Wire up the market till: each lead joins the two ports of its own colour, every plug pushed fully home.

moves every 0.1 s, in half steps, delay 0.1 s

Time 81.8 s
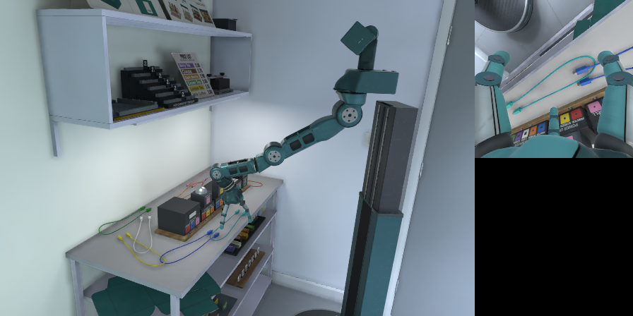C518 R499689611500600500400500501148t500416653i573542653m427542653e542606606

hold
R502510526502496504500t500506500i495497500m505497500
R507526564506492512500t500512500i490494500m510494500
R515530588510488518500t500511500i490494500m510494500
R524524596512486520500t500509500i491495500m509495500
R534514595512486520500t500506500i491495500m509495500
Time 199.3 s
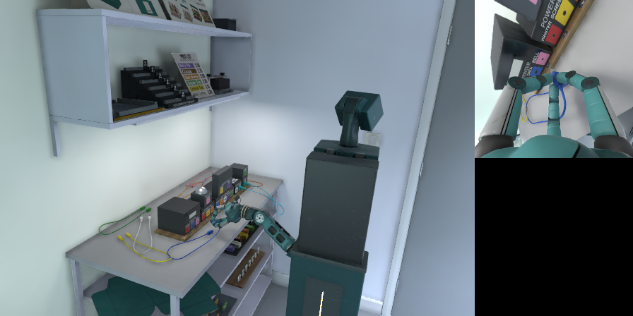C518 R479694614424557533550582474009t500489650i512507652m488507651e582701556

hold
hold
hold
R504498514510500490500
R508498526522500478500
R507498532526500474500
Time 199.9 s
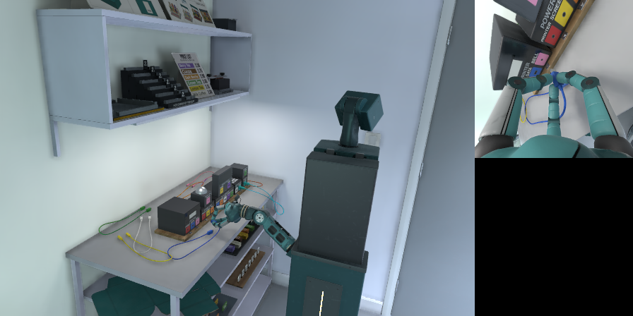C518 R480694615426558534553582477009t500489650i512507652m488507651e582701557

R507498532526498474500
R507500532526498476500
R507500532526500476500
R509500532524500474500
R509498532524498474500
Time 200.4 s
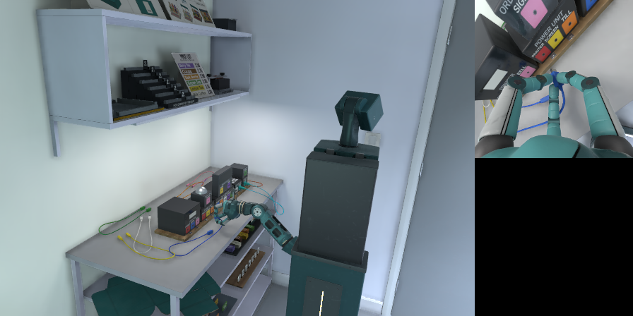C518 R482694625440563549571570497009t500489650i512507652m488507651e577699561

R507498532526498474500i494497497m505497498
R507498532526500476500
R508500530524500476500
R508500530524498474500t500501500
R509500532526498474500
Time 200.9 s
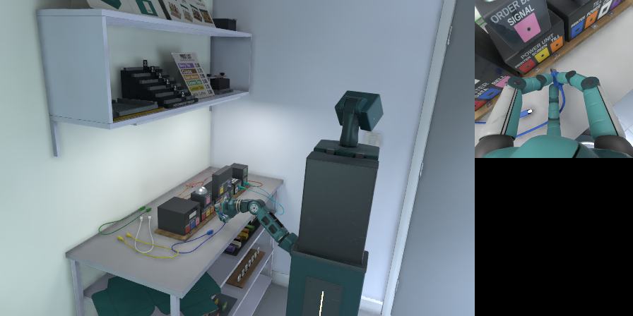C518 R485693634455562564586550512009t500489650i512507652m488507651e573697564

R509500532526498474500
R509498532524498474500m506497497
R509500532524498476500
R507502532526500476500
R507502532526500474500
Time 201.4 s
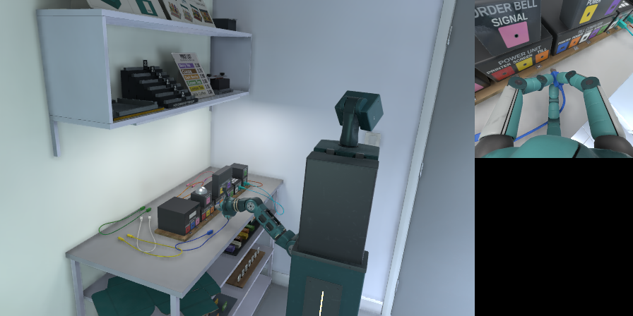C518 R488693644468552579595521524009t500490650i512507652m488507651e570695567

R505502534524498474500
R505504534524498476500
R501510536526498476500
R495516538526498476500
R487526542526498476500
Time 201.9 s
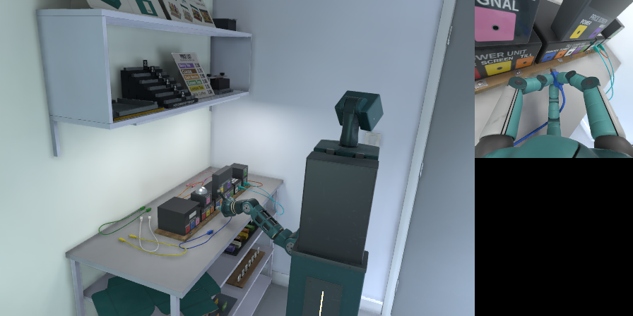C518 R489694653477539589596495527009t500490650i512507652m488507651e568694569

R483532540524496478500
R490520524514498486500
R498506508
hold
hold
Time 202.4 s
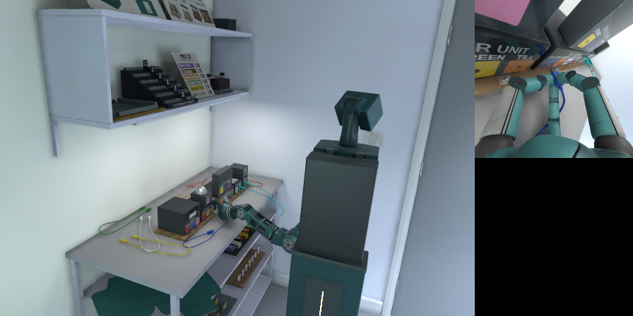C518 R487699661481527595594476525009t500490650i512507652m488507651e565691571

hold
R490502504500502496500
R482502508502504492500t500501500i493496497m507496497
R484498506502504494500
R490500504
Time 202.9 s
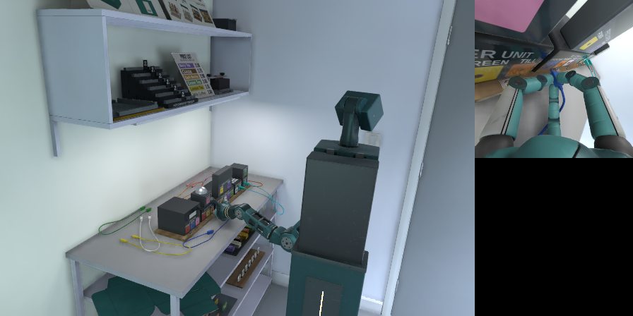C518 R485699662483527595593473524008t500490650i512507652m488507651e563690572

Rt500501499i492495496
R498500500m507496497
R496500498t500501500
R496500498500498500500
R500500500498484504500
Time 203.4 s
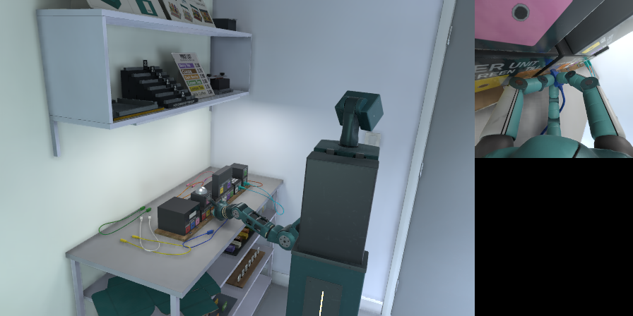C518 R483699662485527595593472523007t500492649i512507652m488507652e561689573

R506502502496472508500m508495496
R508502504494466508500i492495496
R506500506494464510500
R506502504496464510500
R504502504496464510500
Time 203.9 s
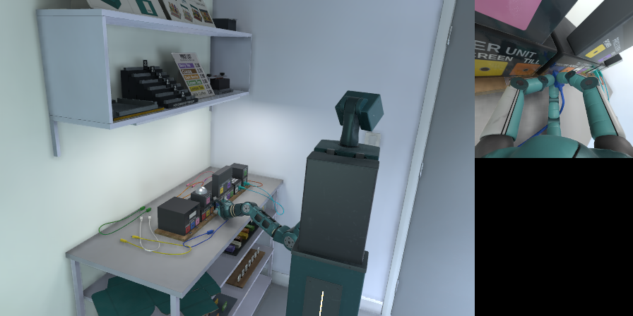C518 R484699662458528586585480549007t500492650i512507652m488507652e570692576

R504502506496462510500
R506502508494462508500
R504502508494464508500
R502504508494464510500
R502504508494464510500
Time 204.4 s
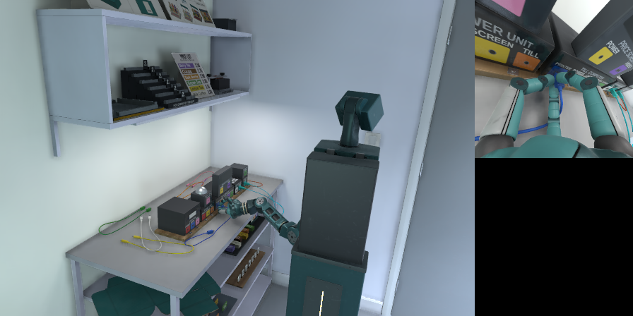C518 R484700663432527568568489573006t500492650i512507652m488507652e573689583

R504504508496466508500
R502504506498478504500
R498502502
hold
Rt500501500
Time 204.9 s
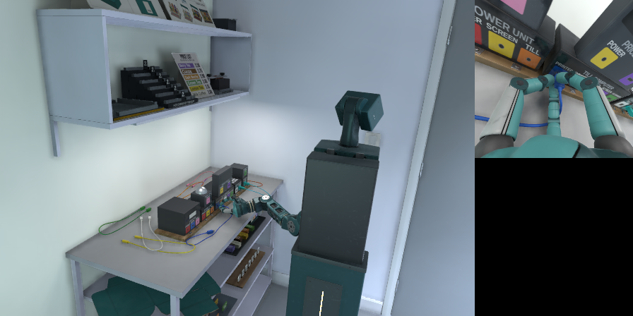C518 R485700664416523550550495586006t500492650i511507652m488507652e574684592

hold
hold
R494506500t500502499i490494495m510494495
R494510500498500500500t500506496i484491491m516491491
R494506498492498502500t500509495i480489488m519489488
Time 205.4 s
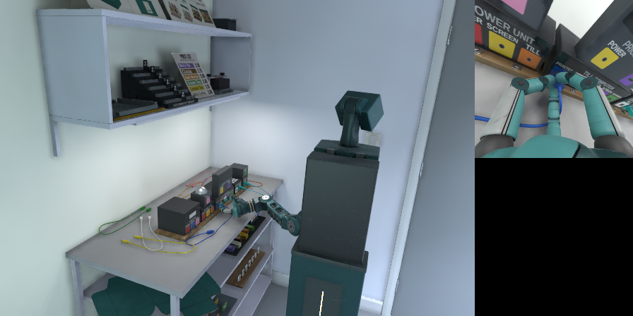C518 R485700664416523550550495586005t500494649i511507652m488507652e574684592

R492502498488498504500t500507496m520489488
R492502500i480488487
R494502502
R494504504504500496500
R494508506512500492500
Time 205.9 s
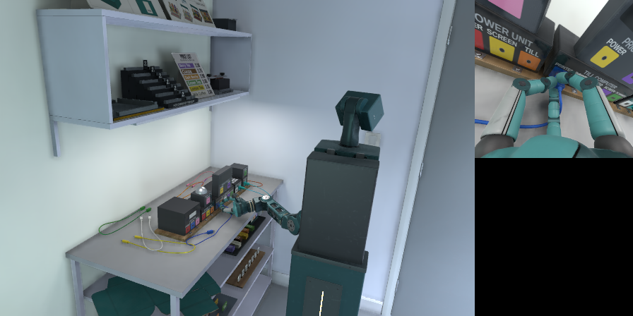C518 R485699664416524549550499587002t500498647i511506652m489506652e574683593

R492510504514500490500
R490512500512500492500
R488508498
R488504498498500498500
R490502502490500502500
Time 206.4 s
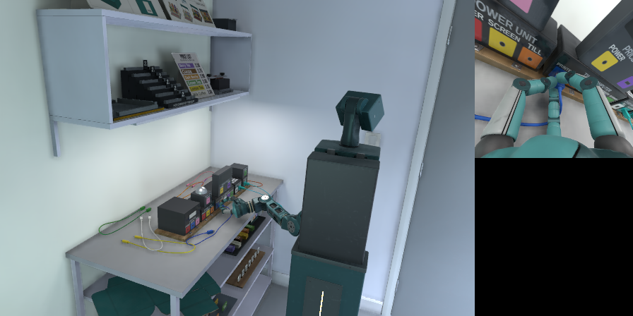C518 R485700664417523551550489586002t500498647i511507652m489506652e573684592

R492500504486498504500
R492502504
R492506504
R490506504502500498500
R490506504
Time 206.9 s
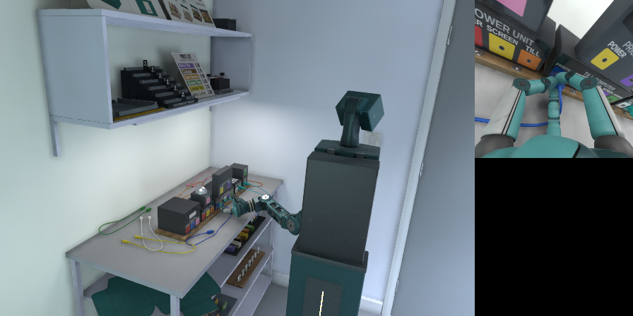C518 R485699664416523549550496587002t500498647i511506652m489506652e573683593

hold
hold
R490508504498504498500t500512492i472484479m528484479
R490510504498510498500t500516489i467481473m532481473
R486510506i466481472m533481472
R484510506t500515489
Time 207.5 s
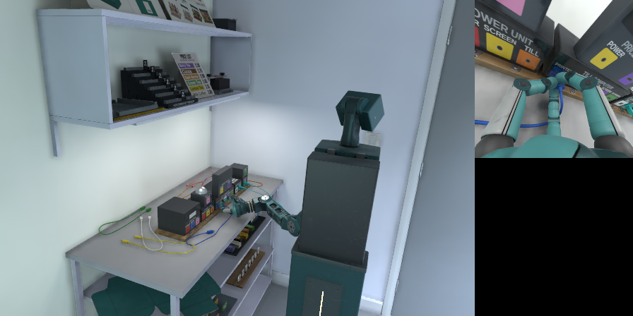C518 R485699664418523553553495585000t500499646i511506651m490506651e573684591

hold
hold
R482512508
R480514510
R480514508
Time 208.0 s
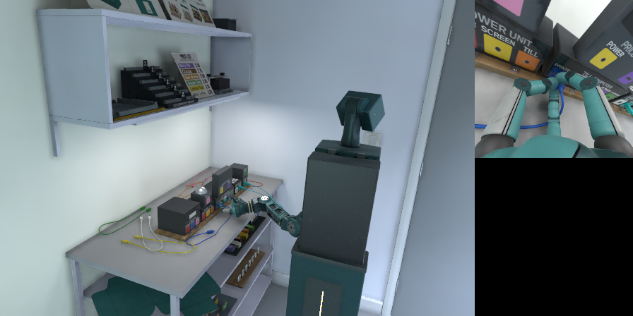C518 R484699664419523554554495584000t500500646i511506651m490506651e573684591

hold
hold
R478516510498500496500
R474518512
hold
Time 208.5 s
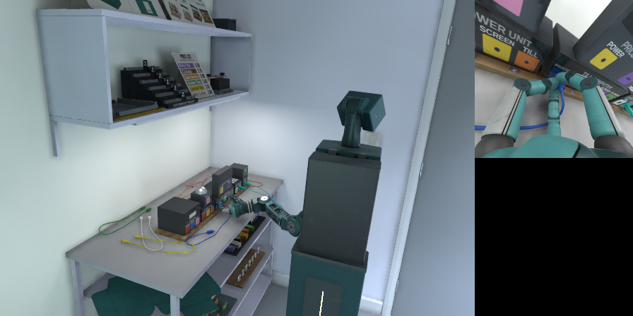C518 R484699664419522554554494584000t500500646i511506651m490506651e573684592

hold
R472518512
R470520512
R470520512
hold
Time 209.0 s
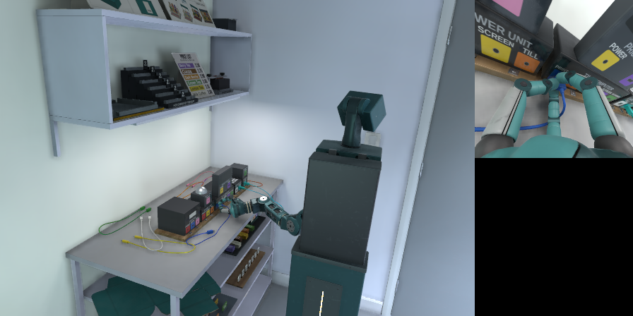C518 R483700665419522554555494584001t500501645i511507651m490506651e572683592

hold
R474520510
Rt500512491
R486510504t500504496i474485481m524486482
R498502500t500489504i492496495m506496495
R500498500494498492500t500478507i506504500m493504501
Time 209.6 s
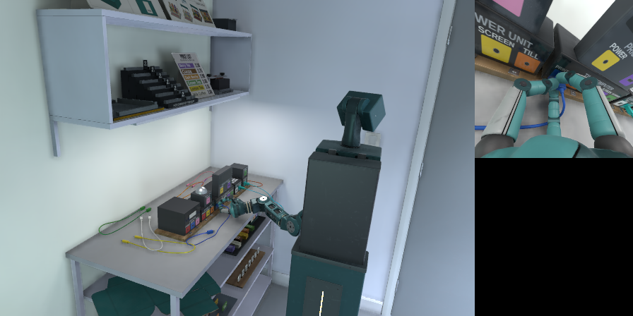C518 R483700665419523554555494584000t500500645i511507652m490506651e572683592

R500498498492498486500t500477508i509505501m491505501
R504498496490500482500t500486504i509505502m490506502
R512498496490500480500m492505501
R524498494490500480500i501501500m494503501
R536498487492502484500
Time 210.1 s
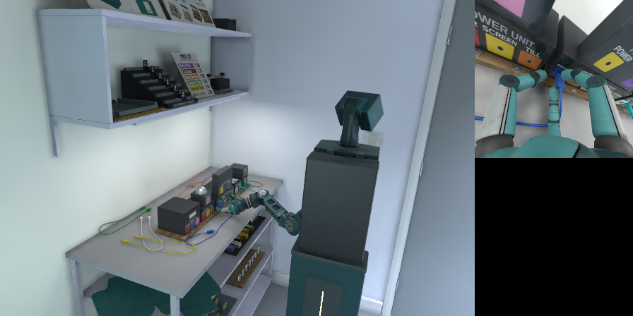C518 R485699663423538551553493585029t500477652i520512653m480512652e572683592

R554494477498502496500t500501500
R569484469502500506500
R571462469508500516500m498501501
R560446471510498522500m501499500
R534462483506498514500m503498500
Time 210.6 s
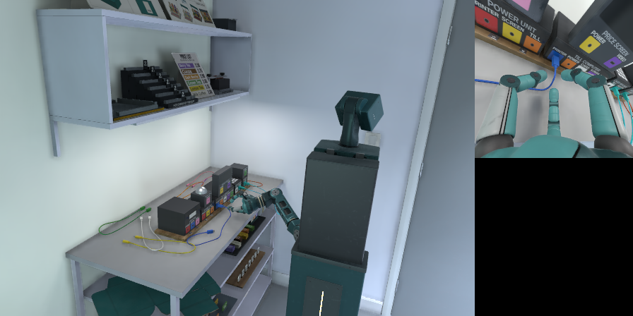C518 R501693657422535553554493584031t500478652i520511652m477513653e580691585

R508486494
R498498500502500502500
hold
hold
hold
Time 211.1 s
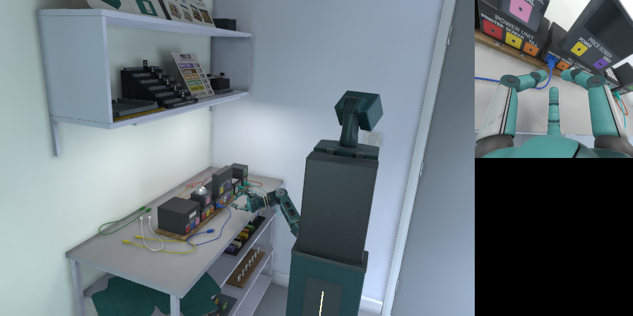C518 R503690655421530553554494584028t500478652i520511652m480511653e584693582

hold
R500494500e500492500
R500482500e500482500
R500470500e500470500
R500462500e500462500
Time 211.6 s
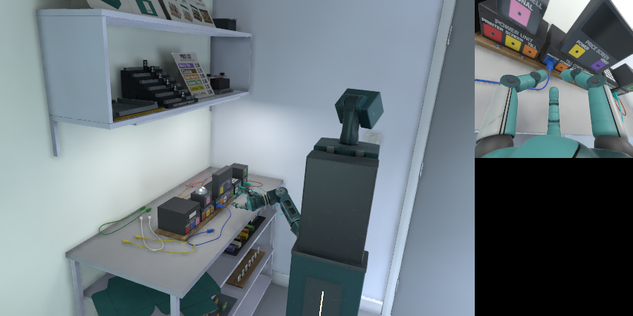C518 R503686655421530553554494584028t500478652i520511652m480511653e584689583

R500454500e498458502
R500450500e498458504
R500454500e498460502
R500458500e500460500
R500460500e500460500
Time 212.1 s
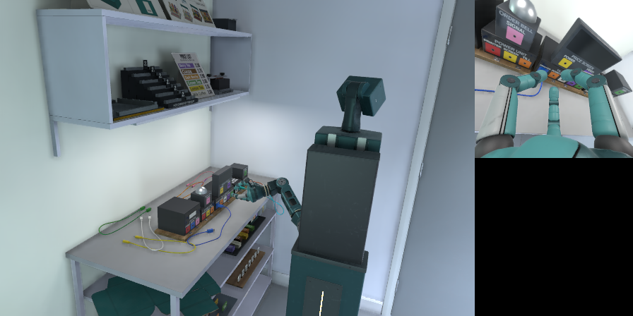C518 R503674655421530553554494584028t500478652i520511652m480511653e583680583

R500458500e500460500
R500462500e500460500
R500460500e500460500
R500462500e500460500
R500460500e500460500
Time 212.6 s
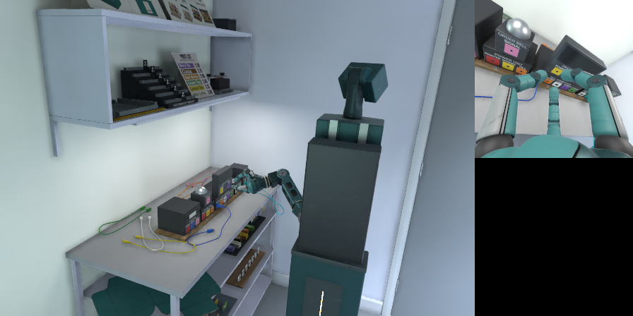C518 R503663655421530553554494584028t500478652i520511652m480511653e583669583

R500460500e500460500
R500460500e500460500
R500460500e500460500
R500462500e500460500
R500462500e500460498
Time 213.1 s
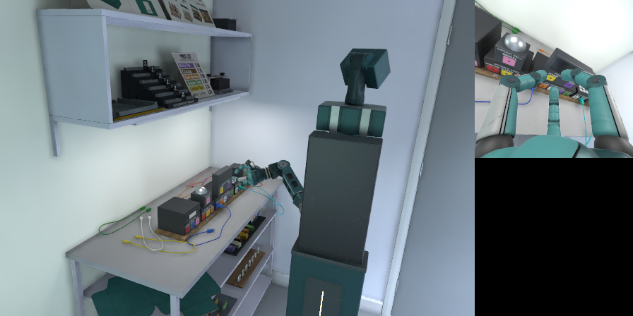C518 R503652655421530553554494584028t500478652i520511652m480511653e583658583

R500458498e500460500
R500460498e500460500
R500464500e500460498
R500470500e502460498
R500480500e502470498
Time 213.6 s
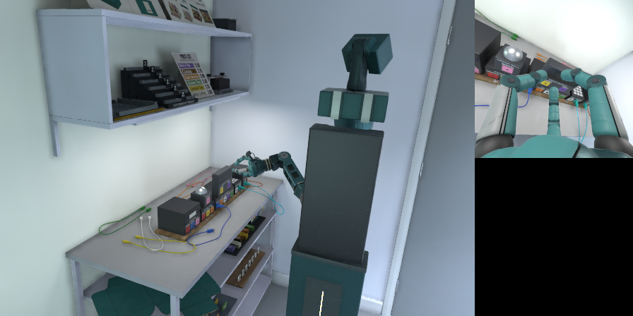C518 R503641655421530553554494584028t500478652i520511652m480511653e583647583

R500492500
hold
hold
hold
hold
B500500507
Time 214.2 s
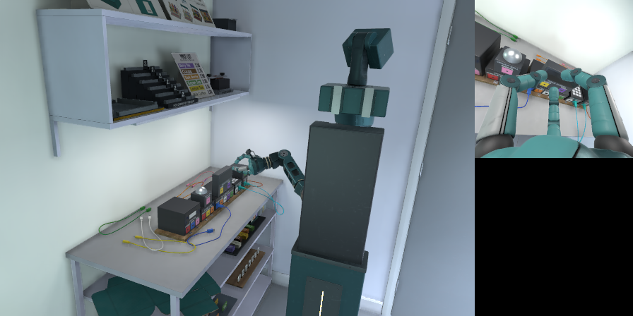C518 R503640655421530553554494584028t500478652i520511652m480511653e584643582

B500500521
B500500539
R498500498 B500500554
R496500498 B500500563
B500500565
